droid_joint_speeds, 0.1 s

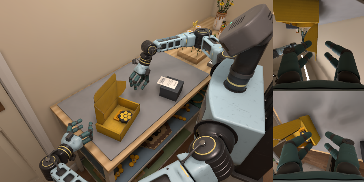R joints 79 63 -83 110 -85 68 -16, 477 -181 132, 13 38 -92, -45 -80 -39, 34, tips 19 -25 131, 19 25 131, -19 25 131, -19 -25 131. L joints 57 48 -66 61 -25 72 -10, 565 177 152, 10 -98 -17, 99 10 0, 33, tips 18 25 131, 19 -25 131, -19 -25 131, -19 25 131. Torso joints 678. Base. Camera 148 548 846, 30 -66 -69, -91 -42 0

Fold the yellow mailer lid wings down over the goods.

[-0.15, -0.07, 0.13, -0.59, 0.69, 0.06, -0.12, 0.70, 0.000, 0.000, 0.000, 0.000, 0.000, 0.000, 0.000, 0.000, 0.000, 0.000, 0.000, 0.000, 0.00, 0.00, 0.00, 0.01, 0.00, 0.00, 0.00, 0.70, 0.000, 0.000, 0.000, 0.000, 0.000, 0.000, 0.000, 0.000, 0.000, 0.000, 0.000, 0.000, 0.000, 0.000, 0.000, 0.00]
